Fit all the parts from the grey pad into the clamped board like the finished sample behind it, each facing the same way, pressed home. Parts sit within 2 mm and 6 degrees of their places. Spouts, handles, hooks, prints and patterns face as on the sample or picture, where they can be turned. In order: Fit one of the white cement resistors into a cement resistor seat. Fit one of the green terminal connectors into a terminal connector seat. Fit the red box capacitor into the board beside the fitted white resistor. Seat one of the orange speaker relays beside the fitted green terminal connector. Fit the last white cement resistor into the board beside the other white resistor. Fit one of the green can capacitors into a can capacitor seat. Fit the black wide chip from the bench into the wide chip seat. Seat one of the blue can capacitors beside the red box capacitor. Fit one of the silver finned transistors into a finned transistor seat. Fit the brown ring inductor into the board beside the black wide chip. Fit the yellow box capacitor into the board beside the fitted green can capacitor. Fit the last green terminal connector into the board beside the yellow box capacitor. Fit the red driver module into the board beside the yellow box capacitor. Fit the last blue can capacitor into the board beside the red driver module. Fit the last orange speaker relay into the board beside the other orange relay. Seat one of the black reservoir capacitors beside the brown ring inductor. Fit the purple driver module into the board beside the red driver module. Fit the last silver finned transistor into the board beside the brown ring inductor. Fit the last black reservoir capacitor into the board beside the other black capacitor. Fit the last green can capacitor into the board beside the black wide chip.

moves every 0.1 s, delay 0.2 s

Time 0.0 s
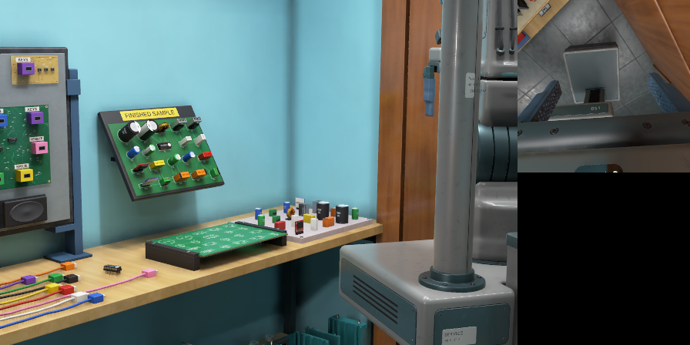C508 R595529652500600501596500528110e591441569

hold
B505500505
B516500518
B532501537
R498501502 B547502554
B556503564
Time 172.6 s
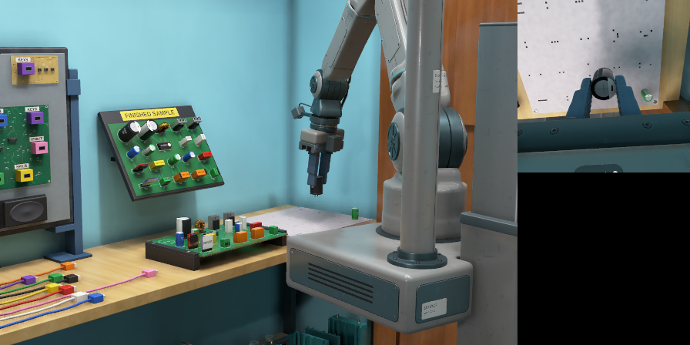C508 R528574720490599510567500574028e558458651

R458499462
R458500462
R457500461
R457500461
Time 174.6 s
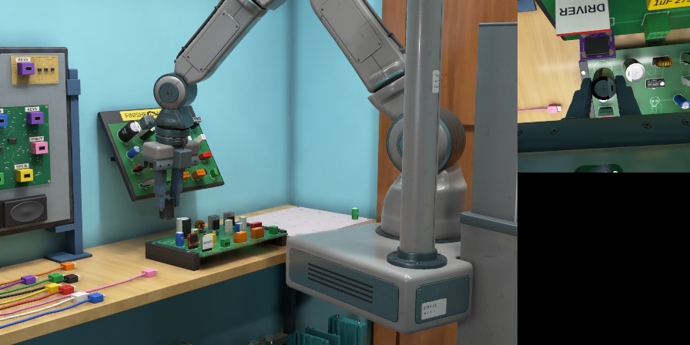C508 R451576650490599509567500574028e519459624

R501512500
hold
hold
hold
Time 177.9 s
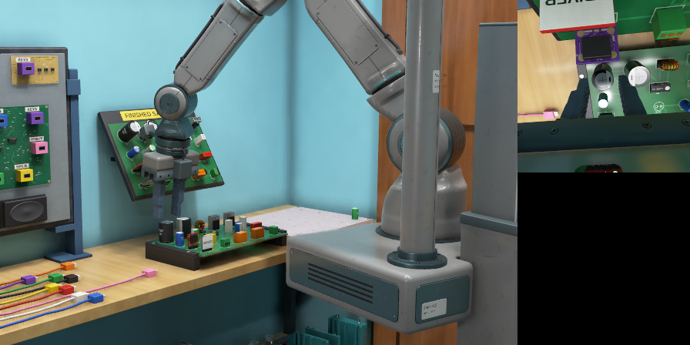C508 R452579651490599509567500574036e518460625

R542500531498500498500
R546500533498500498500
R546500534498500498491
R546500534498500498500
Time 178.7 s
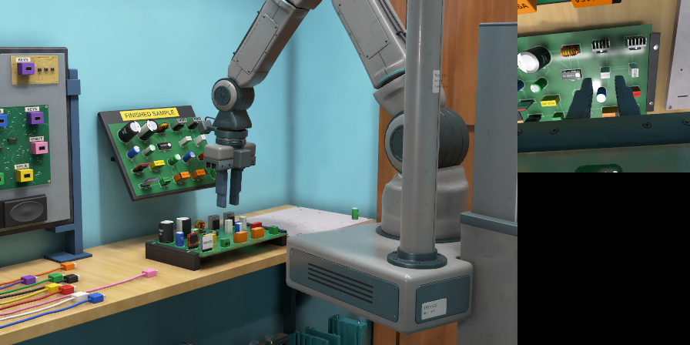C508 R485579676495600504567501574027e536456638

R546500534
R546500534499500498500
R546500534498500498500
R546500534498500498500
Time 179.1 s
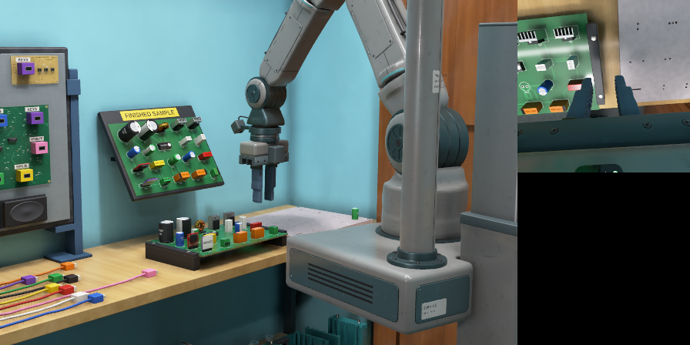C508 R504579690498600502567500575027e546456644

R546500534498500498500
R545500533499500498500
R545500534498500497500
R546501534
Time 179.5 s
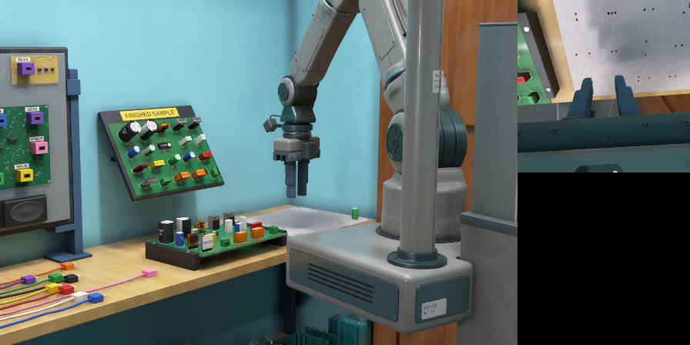C508 R521579702500600499567501575027e552458649

R546503534498500498500
R546508533498500498500
R541514530499500498500
R533520525499500498500
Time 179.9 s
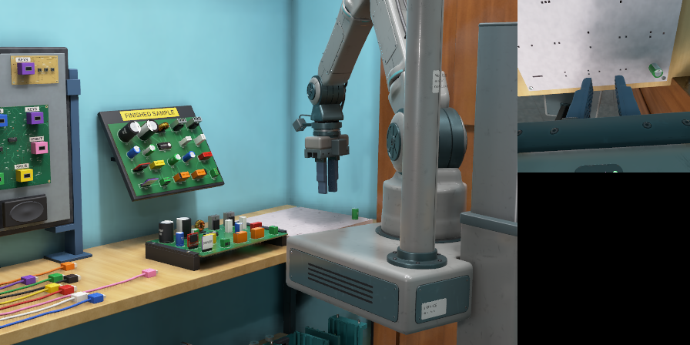C508 R542579718503600496567501575027e561464659

R523520517499500498500
R512517509
R504511503
R501505500
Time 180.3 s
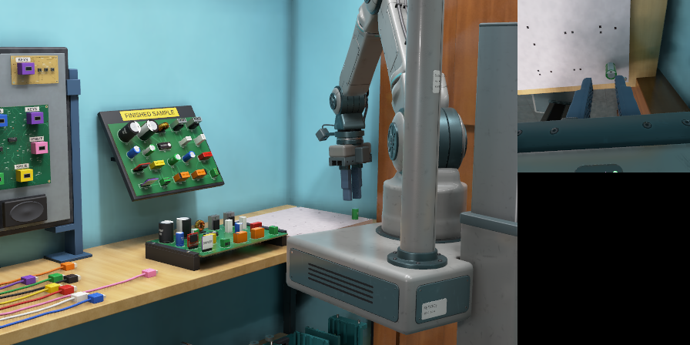C508 R554586727506600494566501575027e564469666

hold
R500500500
hold
R500503500
R500507500
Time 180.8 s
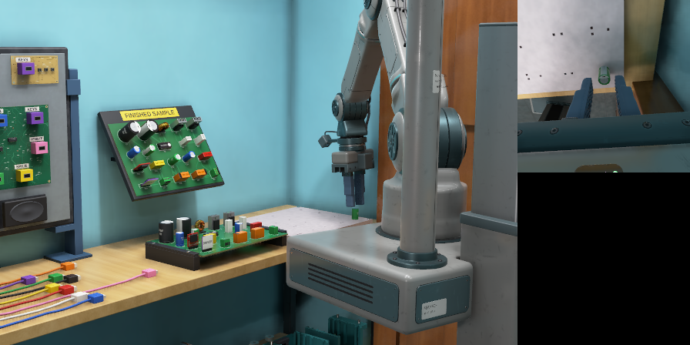C508 R555589727506600494567500575027e564471668

R500511500
R500513500
R500511500
R500507500
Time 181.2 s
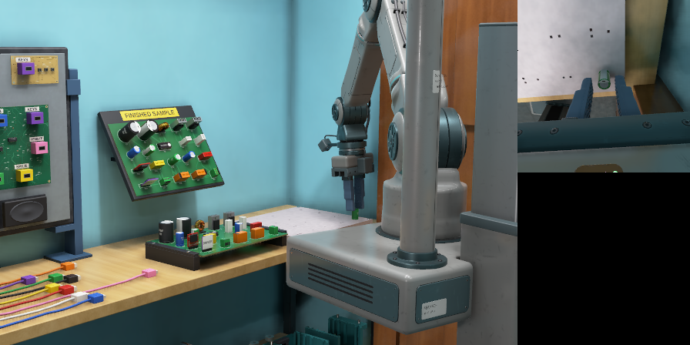C508 R555593727506600494567500575027e564473670

R500504500
hold
hold
R500499500500500500473
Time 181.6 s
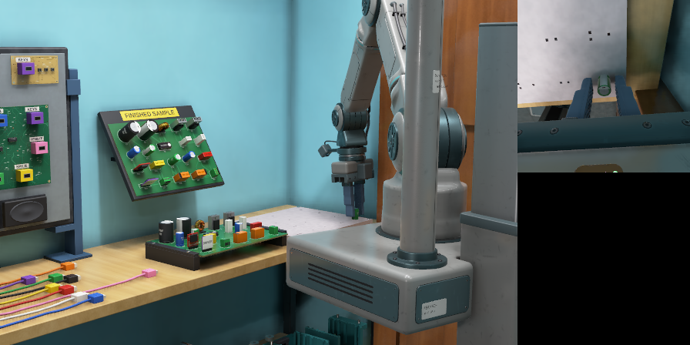C508 R555595728506600494567500575027e563474671

hold
hold
hold
R500499500
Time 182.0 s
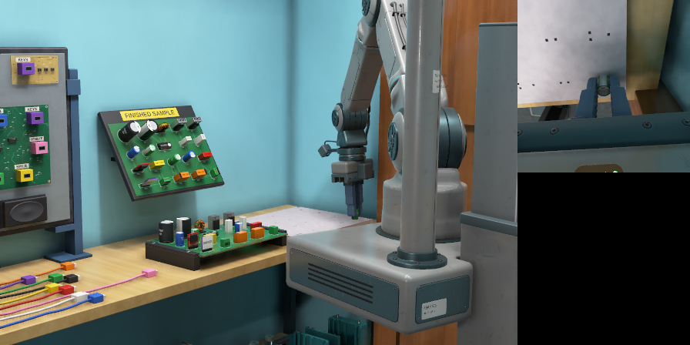C508 R555595728506600494567500575014e563474671

R500493500
R500485500
R499476499500501500500
R497470497500503500500
R490470491500509500500
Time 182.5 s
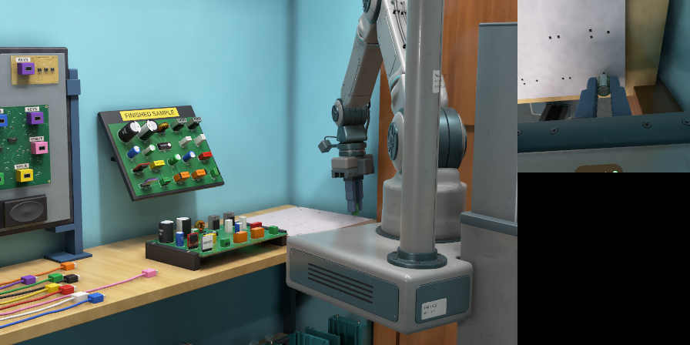C508 R555591728506600494567500575014e564473669

R482475483500515500500
R473486475500518499500
R467495469500519499500
R464499466500520500500
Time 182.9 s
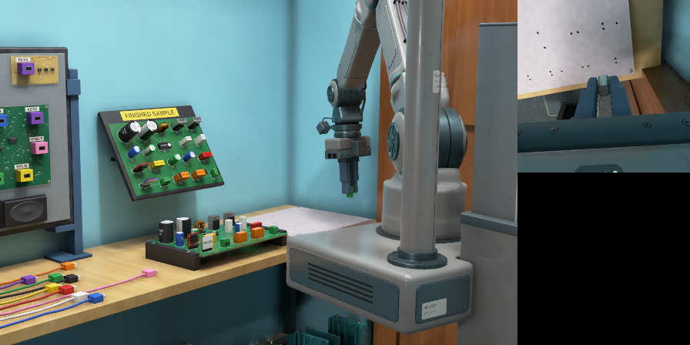C508 R548580721505600494579500561014e560464660

R464500465500521500500
R464500465499520500500
R464500466499520500500
R463499466500520500500
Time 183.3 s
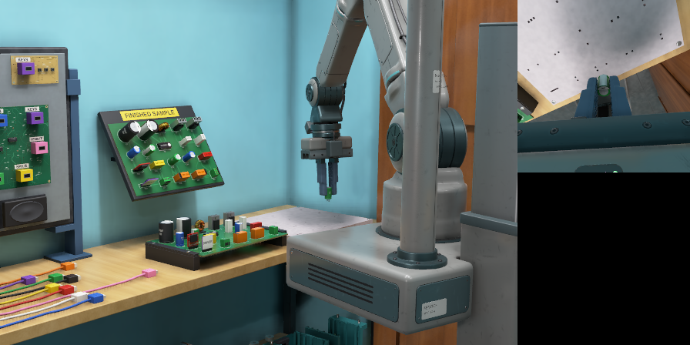C508 R535580709504600493592500539014e554461654

R463499465500520500500
R464500465500520500500
R464500466500521500500
R464500466500521500500
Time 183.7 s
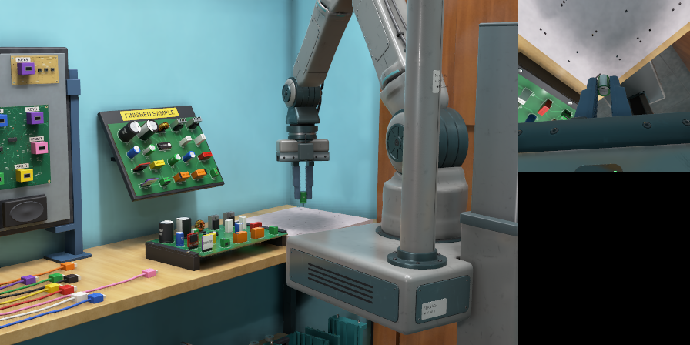C508 R518580693501600491600500508014e545457645

R463500465500520500500
R464500465500520500500
R464500466500520500500
R464500466500520500500
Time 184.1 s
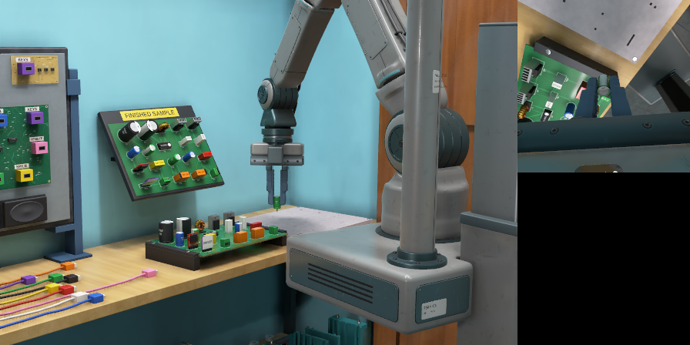C508 R503580679499600492598500479014e538455637

R464500466500520501500
R465499466500521501500
R466500468500520500500
R472502474500518500500
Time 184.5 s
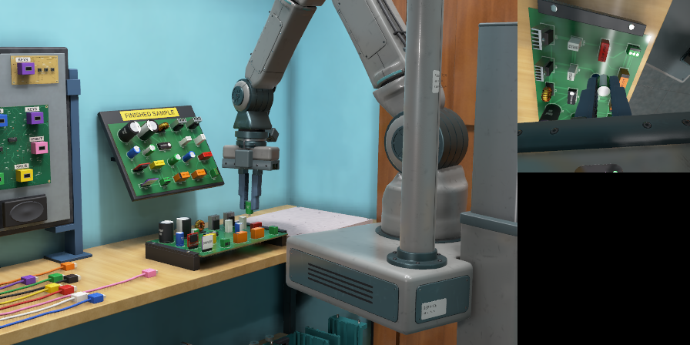C508 R489580664496600492588500452014e531454629

R480506481500516500500
R490512490500510500500
R496517496500504500500
R500517500
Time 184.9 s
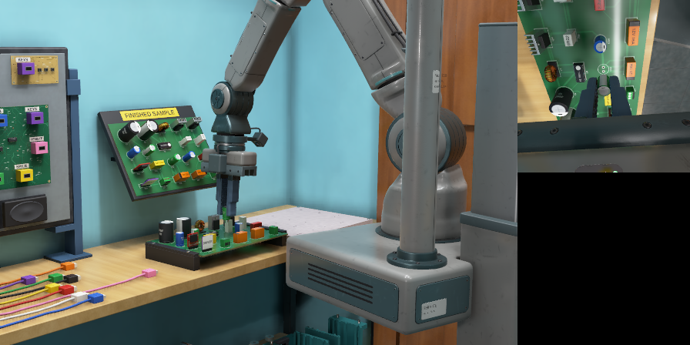C508 R480581656494600493576500435014e527455624

R501513500
R500507500
hold
hold
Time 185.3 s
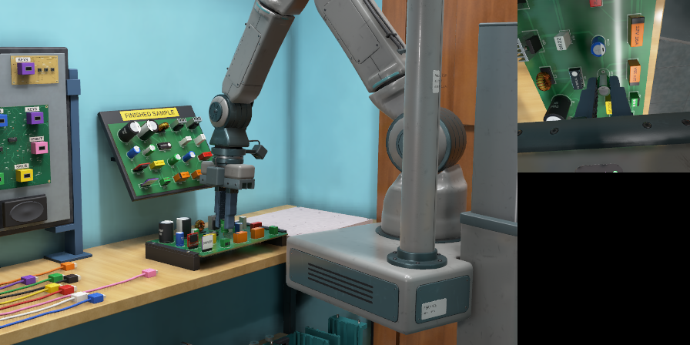C508 R480587656494600493575500434014e523458626

R501500500
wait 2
R500501500
R500503500
R500505500
R500506500
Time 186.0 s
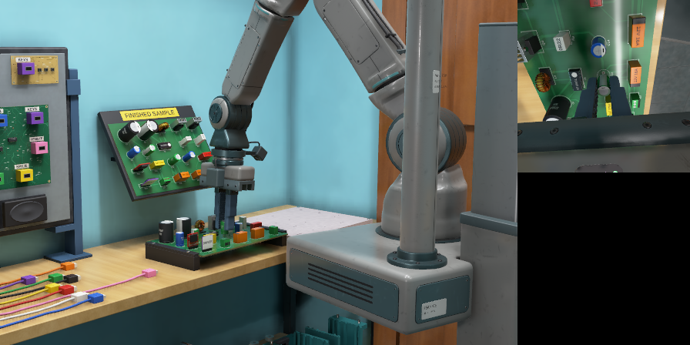C508 R480588656494600493575500434014e522458627

R500508500
R500510500
R500511500
R500511500
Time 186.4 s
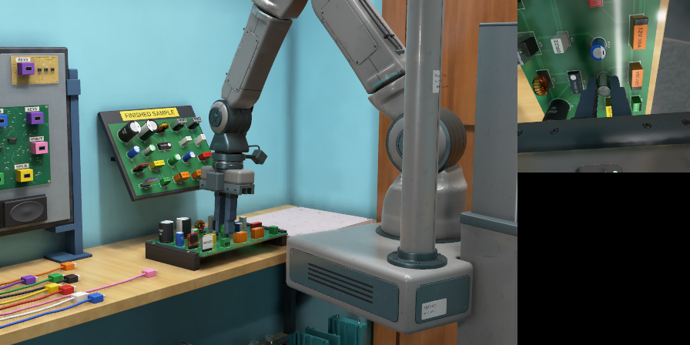C508 R480590656494600494575500434014e521460628

hold
hold
R500507500
R500503500
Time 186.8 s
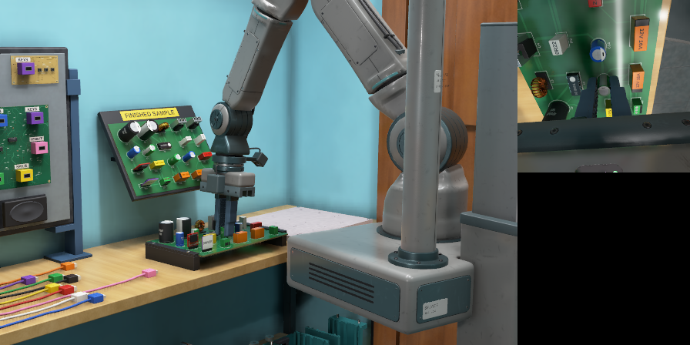C508 R480591656493600494575501434014e521460628

R500501500
R500499500
hold
hold
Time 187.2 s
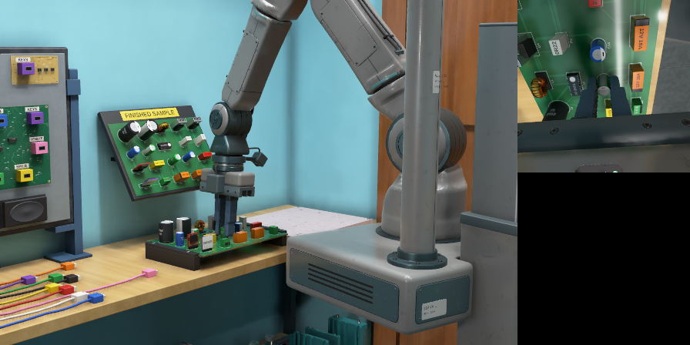C508 R480591656494600493575500434014e521460628

R500498500500500500510
R500498500500500500508
R500498500
R500494500
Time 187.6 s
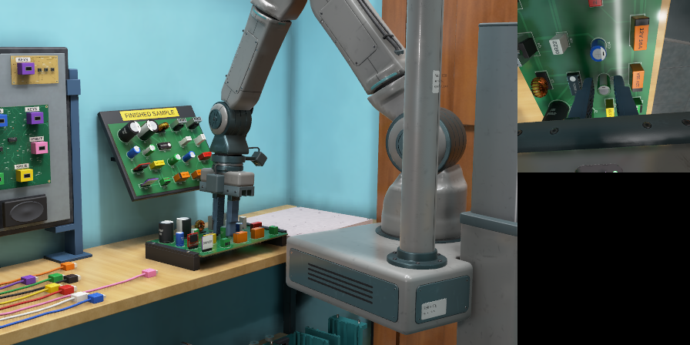C508 R480590656494600493575500434024e521460628

R500486500
R499476498500499500500
R497468494500496500500
R492464484501491499500
